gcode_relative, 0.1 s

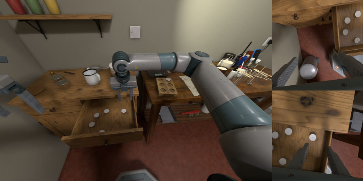R 540 8 171, 15 -1 -99, 0 -100 1, 57. L 422 439 266, 0 0 -100, 0 -100 0, 128. Base. Head -7 41. Camera 138 -7 590, 74 -9 -66, -12 -99 0

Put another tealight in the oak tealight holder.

T1 G91 G1 X2.2 Y5.0 Z-18.3
